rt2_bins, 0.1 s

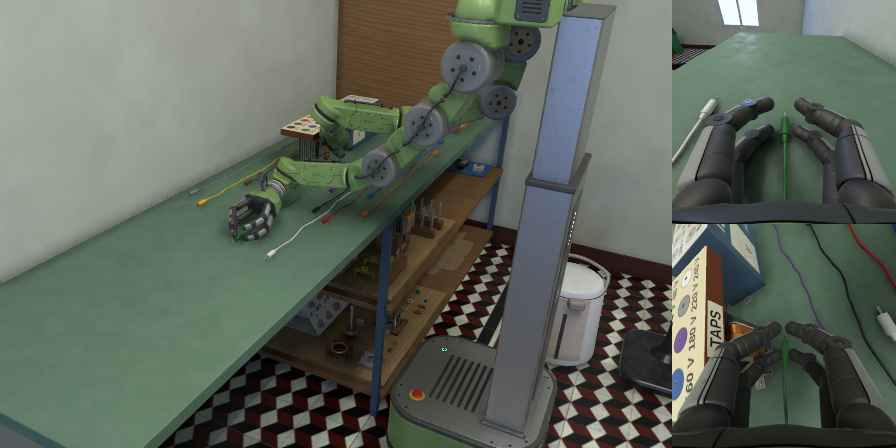R 572 -142 79, 18 -72 -67, -87 20 -45, 3, tips 18 -10 147, 18 10 147, -18 12 147, -18 -10 147. L 565 410 26, -1 96 -28, 100 2 0, 21, tips 18 19 147, 18 -19 146, -18 -19 147, -18 19 147. Base. Camera -280 1553 742, 40 -80 -44, -89 -46 3

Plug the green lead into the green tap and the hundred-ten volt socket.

0 128 128 128 128 128 128 248 128 128 128 128 128 128 128 128 128 128 128 128 128 128 128 128 128 128 229 128 126 128 128 130 128 128 130 128 128 126 128 128 128 128
